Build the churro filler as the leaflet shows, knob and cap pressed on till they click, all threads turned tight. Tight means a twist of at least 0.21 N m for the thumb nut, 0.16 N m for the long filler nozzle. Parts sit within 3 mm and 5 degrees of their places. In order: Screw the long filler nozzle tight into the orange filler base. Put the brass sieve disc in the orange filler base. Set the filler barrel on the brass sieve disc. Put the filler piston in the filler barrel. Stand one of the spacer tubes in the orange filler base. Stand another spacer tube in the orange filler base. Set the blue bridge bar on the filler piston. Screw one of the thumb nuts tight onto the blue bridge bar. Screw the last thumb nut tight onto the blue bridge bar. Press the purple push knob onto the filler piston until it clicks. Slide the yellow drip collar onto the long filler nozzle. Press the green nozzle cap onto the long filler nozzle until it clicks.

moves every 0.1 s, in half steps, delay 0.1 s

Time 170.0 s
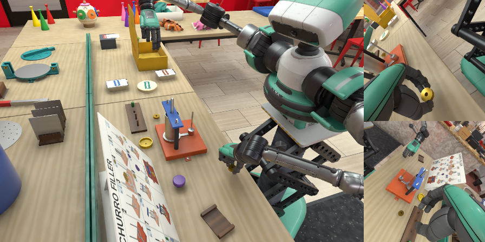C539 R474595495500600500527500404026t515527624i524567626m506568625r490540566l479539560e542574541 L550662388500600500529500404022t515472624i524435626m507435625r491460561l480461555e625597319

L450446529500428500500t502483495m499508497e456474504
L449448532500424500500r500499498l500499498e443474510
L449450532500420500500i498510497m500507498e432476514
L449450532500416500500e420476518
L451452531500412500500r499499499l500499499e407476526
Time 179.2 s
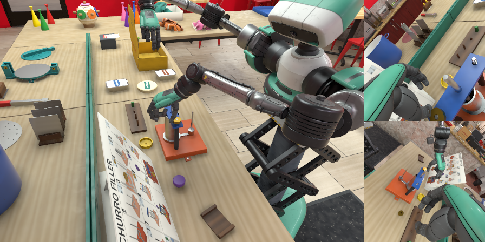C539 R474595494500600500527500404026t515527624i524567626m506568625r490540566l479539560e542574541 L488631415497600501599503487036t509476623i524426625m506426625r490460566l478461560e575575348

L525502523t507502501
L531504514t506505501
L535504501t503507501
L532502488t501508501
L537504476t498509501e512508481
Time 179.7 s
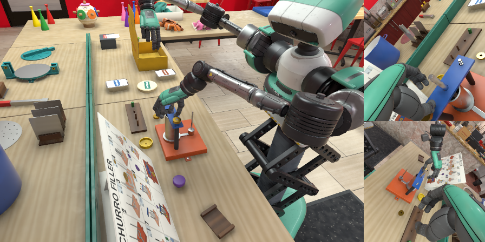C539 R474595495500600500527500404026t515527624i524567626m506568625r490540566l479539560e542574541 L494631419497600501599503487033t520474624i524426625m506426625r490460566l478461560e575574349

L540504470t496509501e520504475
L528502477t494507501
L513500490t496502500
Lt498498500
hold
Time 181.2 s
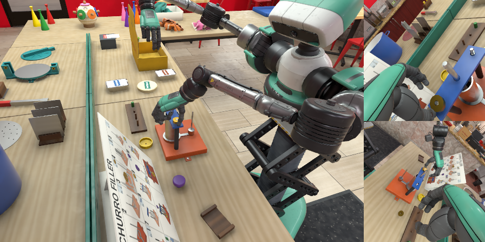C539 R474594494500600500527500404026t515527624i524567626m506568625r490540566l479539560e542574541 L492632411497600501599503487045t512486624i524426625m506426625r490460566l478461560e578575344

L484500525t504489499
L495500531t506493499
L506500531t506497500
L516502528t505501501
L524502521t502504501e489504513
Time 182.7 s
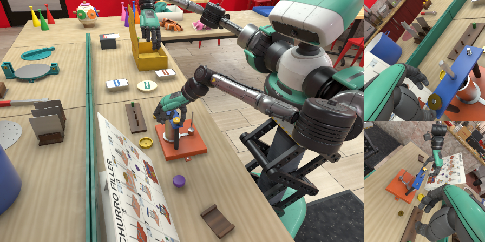C539 R474594494500600500527500404026t515527624i524567626m506568625r490540566l479539560e542574541 L493632412497600501599503487047t512488624i524426625m506426625r490460566l478461560e579575344

L477500513t500493500
L485500522t503494500
L495500528t505495500
L506502531t508496500
L516502528t508500501e482504522
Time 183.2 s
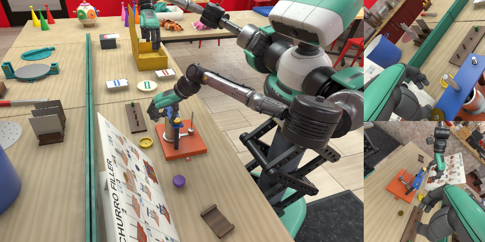C539 R474595494500600500527500404026t515527624i524567626m506568625r490540566l479539560e542574541 L488631415497600501599503487036t508477623i524426625m506426625r490460566l478461560e575576348

L526502522t509503501e491500512
L534504515t508507502
L536506502t507510502
L537506492t503507502i500503500m500502500
L537502476t496503501i500505500m500504501
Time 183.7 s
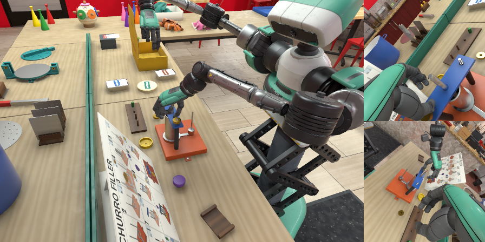C539 R474595495500600500527500404026t515527624i524567626m506568625r490540566l479539560e542574541 L493632419497600501599503487032t521473624i524426625m506426625r490460566l478461560e575574349

L540502470500496500500
L527502475500476500500t494497500i500501500m500501500
L513502486501448497500t494500500i500501500m501501500
L504502500500416496500t497500500e452488565
L502500503498392497500m500501500
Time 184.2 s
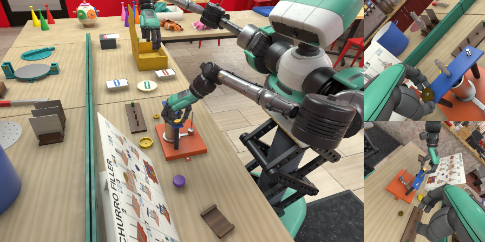C539 R474594494500600500527500404026t515527624i524567626m506568625r490540566l479539560e542574541 L500632414498600501599502511030t515475625i524431625m506430625r490460566l478461560e578573346

L503500505499380498500t500501500e436494606
L504500502501382497500t501499500i500502500m500503500
L503500501499400498500i500505500m500505500
L505502501499426498500m500505500e466520573
L505502501500460500500i500505500m500506500
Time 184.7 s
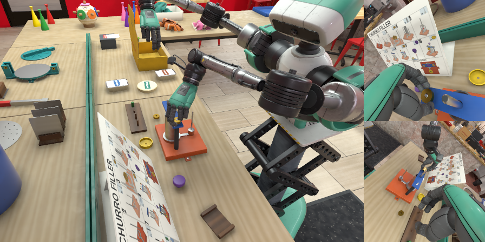C539 R474595495500600500527500404026t515527624i524567626m506568625r490540566l479539560e542574541 L499632414500600500549500587026t515475625i524434625m506434626r490460566l478461560e566571367

L505500501500490500500t500496499i500501499m500502499
L504498500500522500500t501489498i499504499m500504498r500499498l501500498
L505500501500550500500t501483496i499507498m500507497r500500497l501500497
L503500501500584500500t501483495i499509497m500508496r500500497
L503502501500608500500t499483495i499510497m500510496r500500497l501500497e535506420
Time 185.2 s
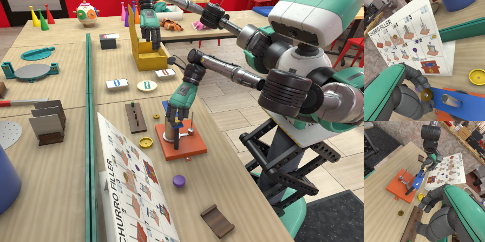C539 R474594495500600500527500404026t515527624i524567626m506568625r490540566l479539560e542574541 L500632415500600500559500581022t517472624i524435625m506435625r490460564l479461558e566570368

L503502498500620500500r500500497
L504500500500620500500t496484495i499507498r500500497l500500498
L504500500500600500500t494484495m500508497r500500497l500500498e531536438
L503500501501574502500
L503500501501540502500t490485495r500499497l500499498
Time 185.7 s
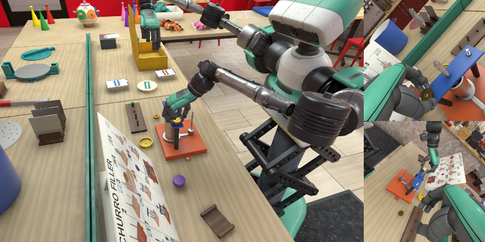C539 R474595495500600500527500404026t515527624i524567626m506568625r490540566l479539560e542574541 L499632414500600499600500499019t522471624i524437625m506437625r491460559l479461554e577573347

hold
L504500500502504499500t488484495m500507498l500499498
Lr499499499
hold
Lt492489497i499506499m500505498l500499500
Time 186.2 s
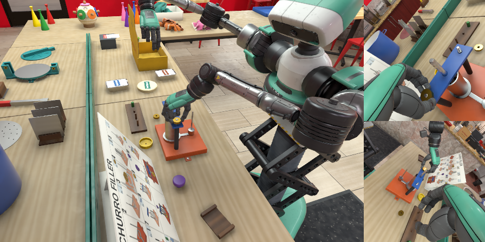C539 R474595495500600500527500404026t515527624i524567626m506568625r490540566l479539560e542574541 L499632415500600500599500487019t522471624i524436625m506437625r490459557l478459552e579574344

Lt497496499i500502499m500502499r501500500l500499500
L503502498500496500500t500501500i500499500m500499500l500500501
L503502498500478500500t500501500m500499500l500501500
L504502500500456500500t499502500i500498500m500498500e475490533
L504502502499428498500t498502500i500498500m500497500
L504500502499408498500t492500500i499499500m500503500r499501509l501501508
L504500502498414501500t493500500m500505500
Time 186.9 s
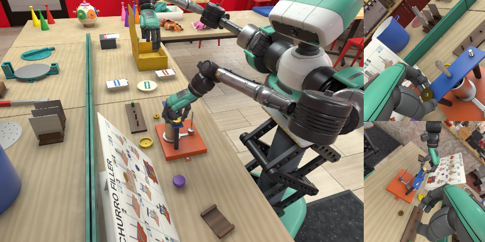C539 R474595494500600500527500404026t515527624i524567626m506568625r490540566l479539560e542574541 L499632414500600500599500517025t522474624i524434625m506434625r491459557l478460552e576571349

L504500502498434501500i500499500
L504500502500464500500t500493499i500502500m500502499
Lt503481495i499507498m500506497r500500498l500500498
Lt505472490i498512496m500511494r500500497
L503500501498504501500t505472490i498512497m500513494r500500497l501500497
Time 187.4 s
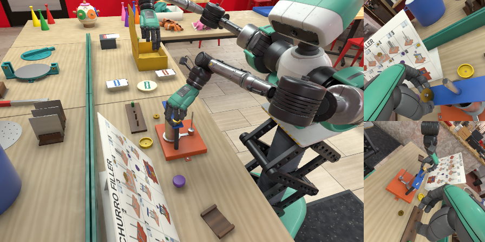C539 R474595495500600500527500404026t515527624i524567626m506568625r490540566l479539560e542574541 L499632414500600500579500561023t515473624i523435625m506436626r490460565l479461559e570570359

L503500501498520501500t504476491i499510497m500511495r500500497l501499497e501508490
L501500502500538500500t505473490i499512496m499512494r500500497
L501500502502550499500r500500497l500500498
L501500502500550500500t503474490m500511495r500499497l500500498e513516467
L501500502500534500500t501474490i498513496l500500498
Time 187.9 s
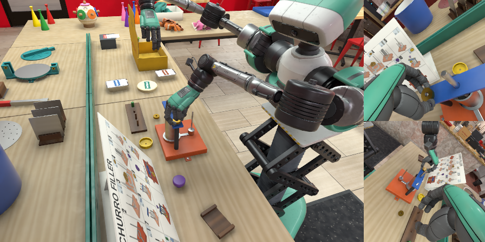C539 R474594494500600500527500404026t515527624i524567626m506568625r490540566l479539560e542574541 L500632414500600500591500542020t520471624i524434625m505438624r490460560l479460555e573571354

hold
Lt497475491i498513496m500509496r500499498l500499498
hold
L501500506501504502500
L500500504501524502500t496475490r499499499l500499499
L500500504500546500500
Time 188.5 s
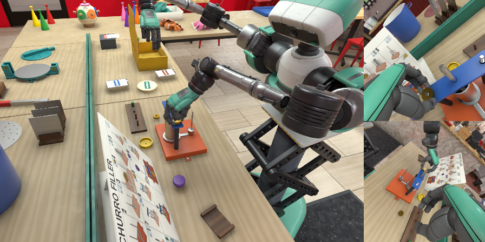C539 R474594495500600500527500404026t515527624i524567626m506568625r490540566l479539560e542574541 L500632414500600500596500528019t522471624i524435625m505439624r490458557l478459552e575571351

L501500506500558500500e512526472
L500500507501558502500t493475491m501507497r500499500
L501498509501540502500
Lt489476491
hold
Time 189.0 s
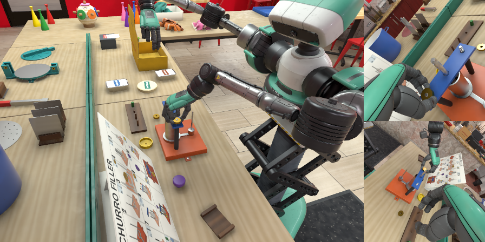C539 R474594494500600500527500404026t515527624i524567626m506568625r490540566l479539560e542574541 L499632414500600500599500489017t526469623i523436624m505439624r490457556l478458551e579574344

hold
L503500501t492482494i499508498m500507497
L503500501500498500500t497494498i500503499m500503499
L503500501500484500500t500501500i500499500m500499500
L503500501500466500500t500501500i500499500e478496526
L505500501500442500500t499501500i500498500m500498500
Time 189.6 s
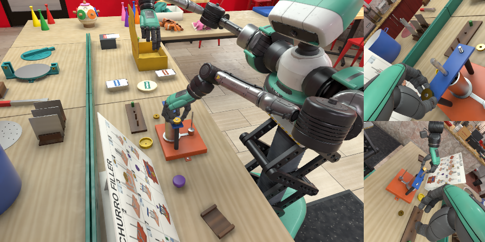C539 R474595495500600500527500404026t515527624i524567626m506568625r490540566l479539560e542574541 L499632414500600500600500492019t525471624i523436625m505438624r490457556l478458551e579574345

L505500501500422500500t500501500i500497500m500498500
L504500502500412500500t500501500m500498500e454492573
L504502502500412500500t490501501i500501501m501499501r500503510l501503509
L504500502499428498500m501499501
L505504501499446498500t492500500i500503500
